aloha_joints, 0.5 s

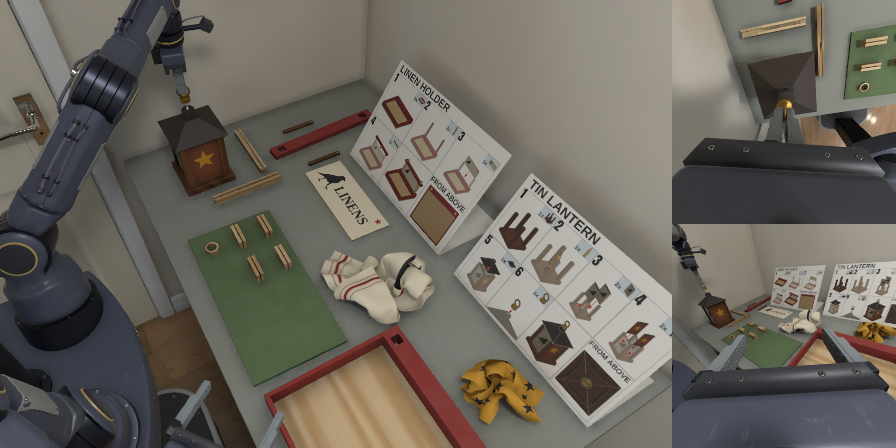R joints 70 -4 0 136 63 86 32, 302 -288 1081, 75 63 -18, 64 -77 -5, 110. L joints -11 46 -86 60 37 91 110, 470 503 1086, 0 1 -100, -24 -97 -1, 4. Torso joints 516. Base. Camera 278 -626 1860, 31 57 -76, 88 -48 0
[-0.184, 0.795, -1.498, 1.049, 0.638, 1.584, 1.916, 0.04, 1.213, -0.072, -0.003, 2.372, 1.106, 1.493, 0.564, 1.00, 0.516, 0.000, 0.000, 0.000]

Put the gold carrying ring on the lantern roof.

[-0.194, 0.798, -1.497, 1.069, 0.637, 1.568, 1.914, 0.00, 1.213, -0.072, -0.003, 2.372, 1.106, 1.493, 0.565, 1.00, 0.516, 0.000, 0.000, 0.000]
